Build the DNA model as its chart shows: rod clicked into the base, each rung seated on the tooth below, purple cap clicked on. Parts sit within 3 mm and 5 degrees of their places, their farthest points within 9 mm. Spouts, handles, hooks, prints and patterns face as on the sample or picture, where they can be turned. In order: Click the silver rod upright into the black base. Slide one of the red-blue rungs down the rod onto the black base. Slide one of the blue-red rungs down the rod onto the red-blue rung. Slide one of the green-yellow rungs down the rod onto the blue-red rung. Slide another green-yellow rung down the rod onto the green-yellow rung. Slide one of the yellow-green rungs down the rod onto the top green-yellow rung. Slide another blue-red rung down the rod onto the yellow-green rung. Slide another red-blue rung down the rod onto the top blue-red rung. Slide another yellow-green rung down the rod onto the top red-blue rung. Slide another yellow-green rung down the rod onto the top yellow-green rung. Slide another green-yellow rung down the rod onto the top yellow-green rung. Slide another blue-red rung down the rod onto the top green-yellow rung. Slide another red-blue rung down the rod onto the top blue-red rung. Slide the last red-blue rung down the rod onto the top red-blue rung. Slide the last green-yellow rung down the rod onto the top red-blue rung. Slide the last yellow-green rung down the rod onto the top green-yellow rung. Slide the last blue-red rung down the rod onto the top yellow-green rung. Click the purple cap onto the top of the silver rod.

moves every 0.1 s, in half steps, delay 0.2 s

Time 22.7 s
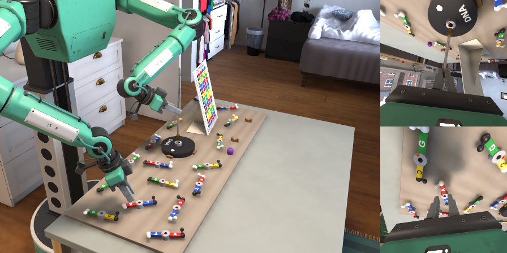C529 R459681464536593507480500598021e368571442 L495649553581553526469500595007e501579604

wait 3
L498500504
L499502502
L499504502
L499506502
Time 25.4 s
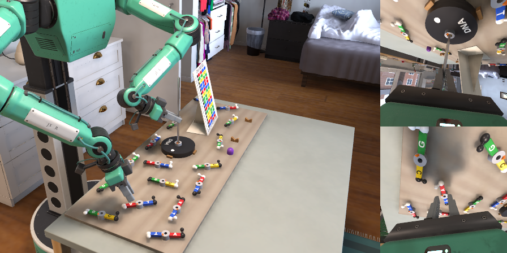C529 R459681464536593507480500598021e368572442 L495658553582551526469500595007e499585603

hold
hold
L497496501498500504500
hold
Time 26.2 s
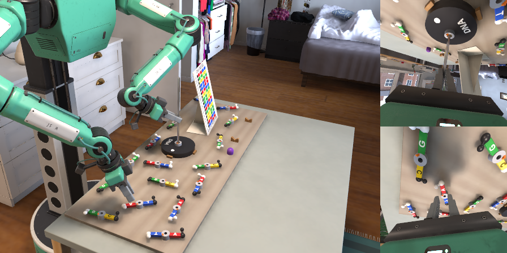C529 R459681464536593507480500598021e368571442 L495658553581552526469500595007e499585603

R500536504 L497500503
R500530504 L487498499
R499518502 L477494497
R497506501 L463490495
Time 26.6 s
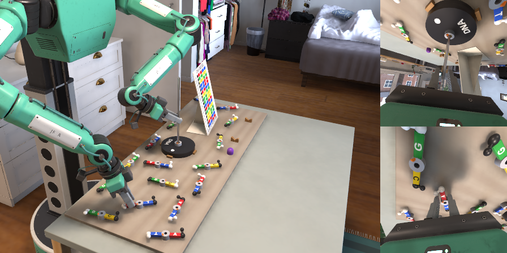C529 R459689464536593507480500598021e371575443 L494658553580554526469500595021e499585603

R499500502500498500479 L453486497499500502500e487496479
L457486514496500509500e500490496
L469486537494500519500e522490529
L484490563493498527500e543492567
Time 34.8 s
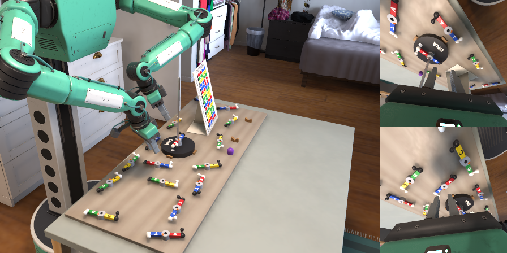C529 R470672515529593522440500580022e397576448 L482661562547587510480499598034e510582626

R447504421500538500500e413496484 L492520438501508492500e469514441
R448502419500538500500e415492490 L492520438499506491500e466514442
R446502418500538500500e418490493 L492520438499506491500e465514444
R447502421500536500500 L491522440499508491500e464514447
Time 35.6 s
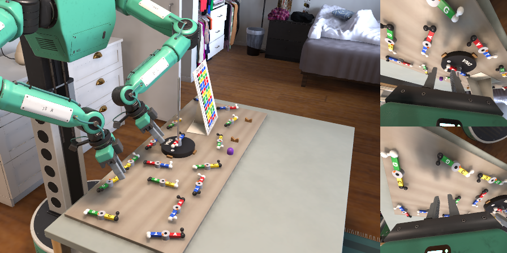C529 R447674477537593502495500600022e356571443 L479672533559580506491500600034e494589599

R447510421500536500500 L494524458499506493500
R452516429500532500500 L496522470e469530480
R460520441500528500500 L496520479499502497500e476540496
R475522463500518500500 L498516490e483532499
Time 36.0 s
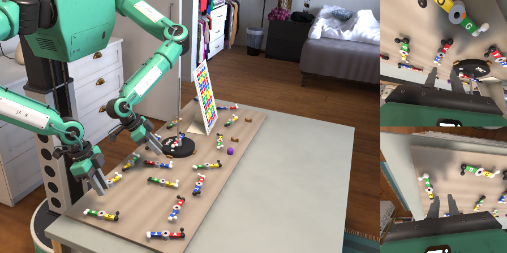C529 R436677460537593493521500598022e344569444 L478677523563577503495500600034e487593592

R486518483497510501500 L499510497
R495510496 L500504500498502499500
R499502502500500500500
hold
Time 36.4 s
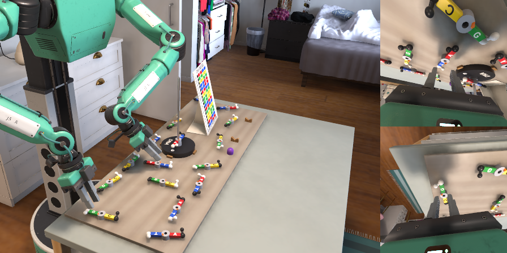C529 R432681454535593488530500595022e343569445 L478680521564577503496500600034e485597592

hold
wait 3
L500498504
hold
hold
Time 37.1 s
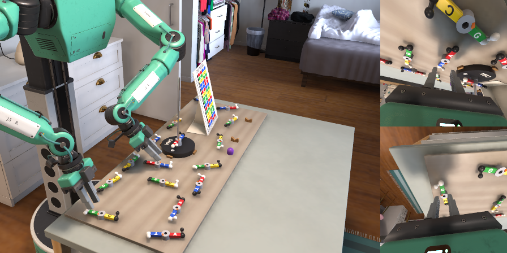C529 R432681454536593489530500595022e343569445 L478680521564577503496500600034e485597592

hold
R501498503 L499508502
L499518502
L499530502501500498500e481532503
L499536502e479544508
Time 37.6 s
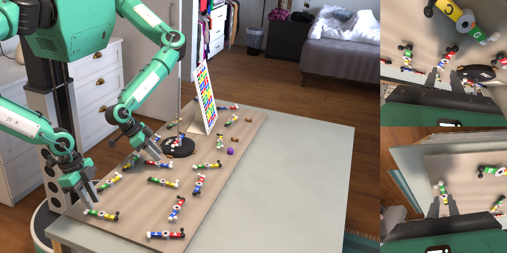C529 R432681454536593489530500596022e343569445 L478681521564577503496500600034e484599592

L498532504e482536507
L500520504
R498496504
hold
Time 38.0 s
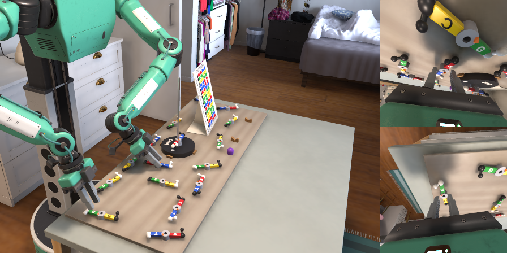C529 R432681454536593489530500595022e344569445 L478688521564577503496499600034e481605594

L497498501
L497498501500500500466
hold
hold
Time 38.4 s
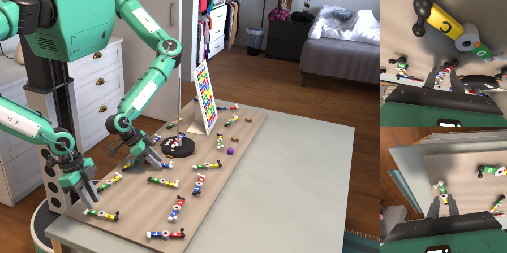C529 R432681454536593489530500595022e344569445 L478689521564577503496500600034e481606593

hold
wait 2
L500492504
L500484504
L501466503
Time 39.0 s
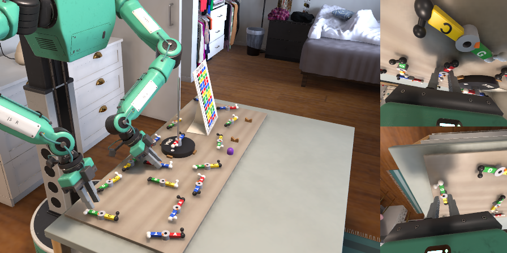C529 R432681454536593489530500595022e344569445 L478689521564577503496499600023e481606593

L501442503500502500500
L502422510500510500500e539454510
L510408517500520500500e554438521
L515400526500528500500e562428533
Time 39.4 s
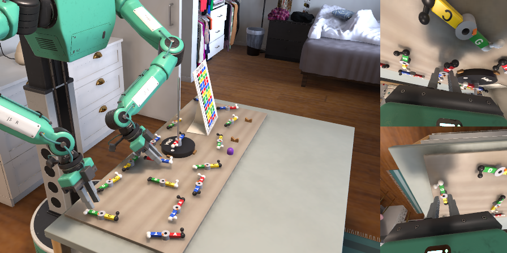C529 R432681454536593489530500595022e343569445 L478680521564577502498500600023e486599595

L518398529500532500500e562424542
L517402531501536498500e560422548
L518406529501536498500e554424552
L517408531500536500500e549426558
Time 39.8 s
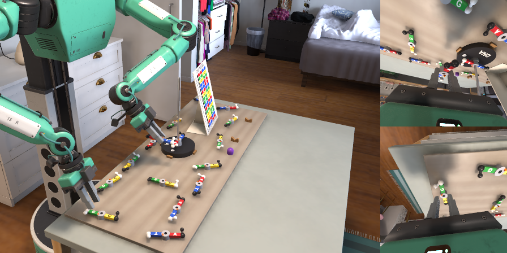C529 R432681454536593489530500596022e343569445 L482659526563577488519500598023e500583604

L515410530500536500500e545424563
L515410530500536500500e541424568
L515410530500536500500e535426572
Re503500499 L516410533500536500500e531424579
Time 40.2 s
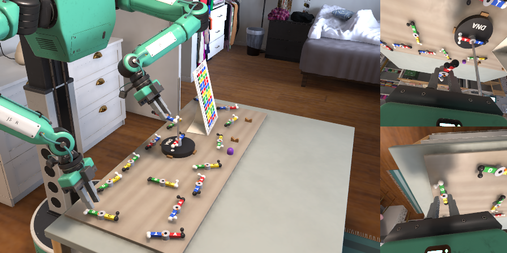C529 R432681454536593489530500595022e343569445 L485640532558576472545500590023e510567618

L516412533500536500500e523426582
L516414533500536500500e518432589
R499498502 L515414535500536500500e513436595
L515424537500534500500e506444592
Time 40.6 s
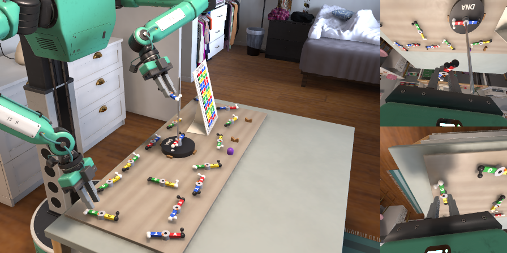C529 R432681454536593489530500596022e343569445 L488621539548577457567499574023e515551636

L515438535500530500500e503456589
L515460535500526500500e500472581
L517486536500520500500
L513508530500514500500
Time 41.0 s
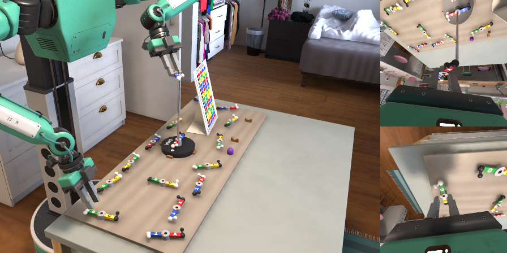C529 R432681454536593489530500596022e343569445 L491608545538577448581500558023e516543650

L509516519500508500500
L504516511500504500500
L499508506
hold
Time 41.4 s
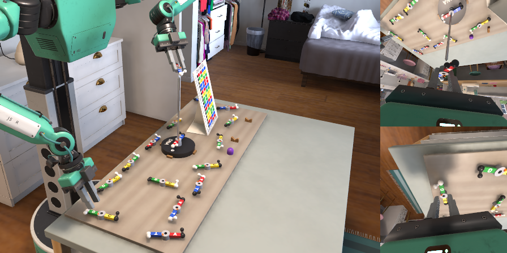C529 R432681454536593489530500596022e343569445 L494607550532577444587500549023e516543662

hold
hold
hold
R498508504 L499506502
R498518504 L499514502
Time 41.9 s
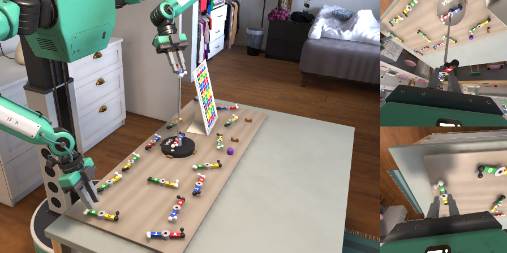C529 R432681454536593489530500595022e343569445 L494609551531577444588500548023e516544662

R499530502 L499522502
R499536502498502499500 L499526502
R498530504 L499532502
R499518502 L498540504e503524493
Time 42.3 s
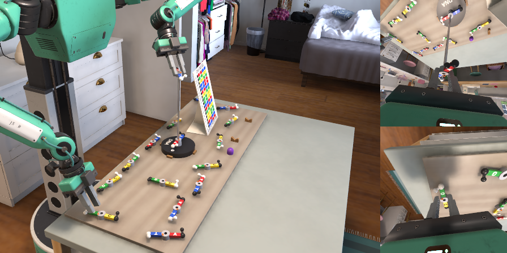C529 R432686454536593489530500595022e345571445 L494612551531577444588499548023e516546662

L498558504e504538491
R499500502500500500479 L498578504e505554489
R499498502 L499590502e499568491
L499596502e500572489
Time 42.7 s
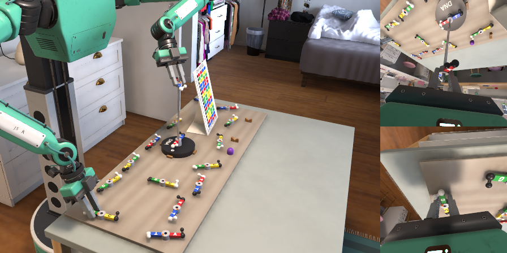C529 R432690454536593488530500595019e348573444 L494626551531577444588499548023e517555660

L498598504e497576492
L499592502e495566491
R498492504 L498598504e492570492
R498482504 L498596504e490568493
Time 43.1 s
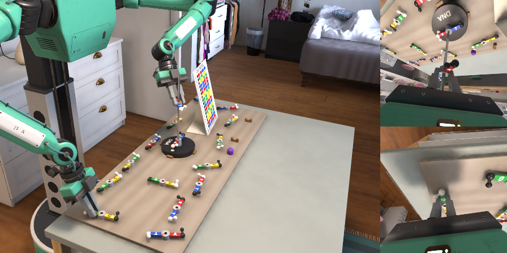C529 R432690454536593488530500595012e348573444 L494646551531577444588499548023e517571658

R499468502 L498594504e487568494
R500454504500498500500 L498590504e485564494
R505446513500492500500 L498576504e485554494
R511442524500484500500 L498560504e488540493
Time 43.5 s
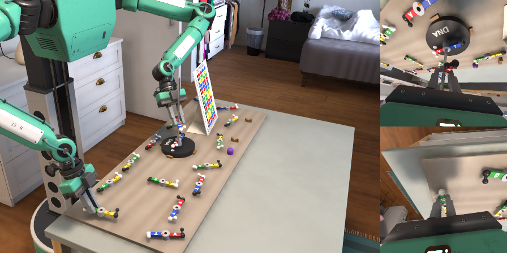C529 R432684454536593489530500595012e345571445 L495667551531577444588499548023e514585656

R515446535500478500500 L498540504e492526494
R517454542500474500500 L499522502e495516496
R521458546500470500500 L499508502
R521462546500468500500 L499500502500500500511
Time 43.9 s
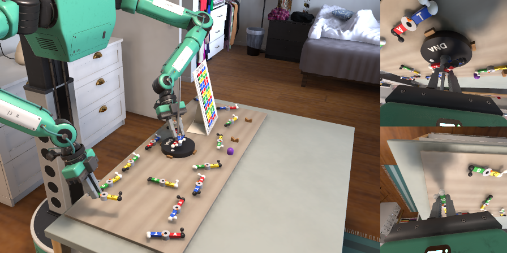C529 R435673461537593494516500599012e342567445 L495677551531577444588499548023e512592655

R519466547500470500500
R521468548500470500500
R519472547500470500500
R520472545500470500500
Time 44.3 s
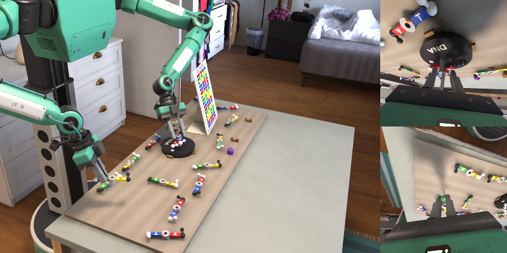C529 R440666470537593503493500600012e343567445 L495677551531577444588499548034e512592655

R520470545500470500500 L498488504
R520470545500470500500 L498474504
R520470545500470500500e529492493 L498458506
R519470547500470500500 L496450509
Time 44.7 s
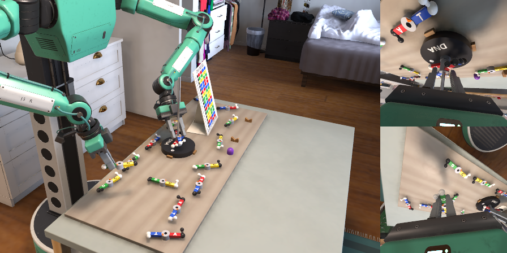C529 R444660479535593511471500596012e347567444 L494675551531577444588499548034e513590656

R519470547498470499500 L485456529
R519472547501470498500 L472466551e504480537
R517472547500470500500 L460476572
R518470545500470500500 L457476579
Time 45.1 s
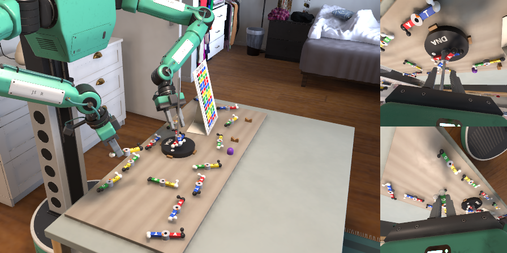C529 R448655487533593517453500588012e352565443 L492667555531577444588499548034e514586659

R520470545500470500500 L461458575
R520472545500470500500 L468432560e502462551
R519472547500470500500 L475408542e507440534
R518472545500470500500 L484394526e511424524
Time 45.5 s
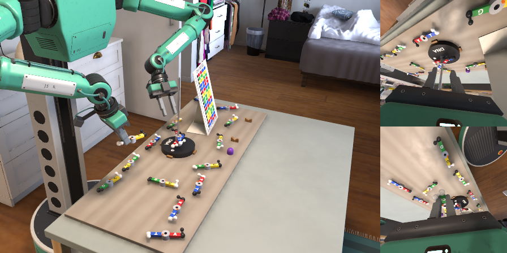C529 R453649498527593525433500574012e361565442 L483657571531577444588499548034e513582674

R516470544500470500500 L492388514e509420515
R516470544501470498500 L497384507e506416511
R516472544501470498500 L503386503
R518472545500470500500 L512386503e496406520
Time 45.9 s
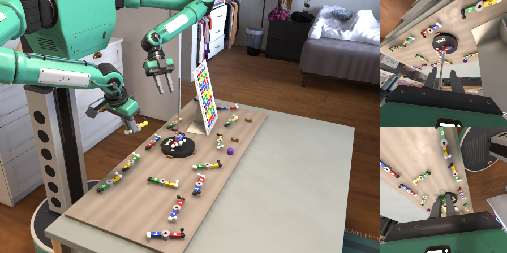C529 R457643507521593531418500557012e370563442 L481634575531577444588499548034e515566678

R518470545500470500500 L529392504
R518470545500470500500 L545400506
R516472544500470500500 L569420508
R516472544500470500500e559484510 L587440509
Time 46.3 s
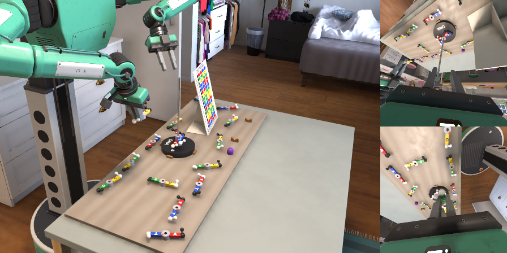C529 R460638515515593534408500540012e379562443 L485613575531577444588499548034e514551682

R519470543500470500500e558484512 L604466512e473476558
R519470541500472500500 L610486513500502500500
R520472539500470500500 L613496512502502501500
R521472537501470498500 L610500513504504502500
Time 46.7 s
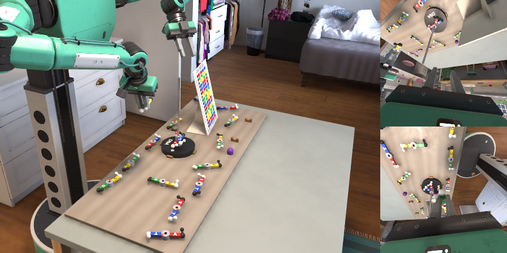C529 R464632523507593537402500519012e390559445 L505603577531577444588500548034e508542695

R522472535500470500500 L610500513504506502500e494496508
R523472534500470500500 L608498512504508502500
R525472533500472500500 L606498511506510502500
R528472532501470498500e556488526 L608502512507512503500e508506491
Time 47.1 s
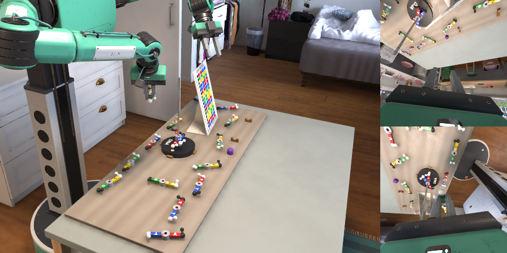C529 R469627531498593537400499497012e401558448 L529603580528578444589500545034e505541700

R529474528499470497500 L604514512508516501500e516516472
R530474526498470499500 L597530512510518502500e521522461
R533474525500470500500 L583558510512520503500
R534472523500470500500 L565580506513520501500
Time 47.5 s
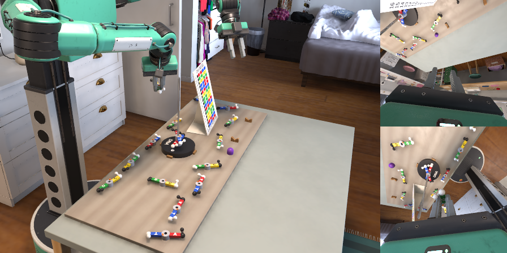C529 R476621538490593535404500472012e415555455 L555606583519583447594500534034e508544696

R534472521500470500500 L543600507513520501500
R535474520500472500500 L524604506513518501500e519552456
R537474520501470498500 L509612504511518500500e518552453
R536476518501470498500 L501612503511516500500e515550454
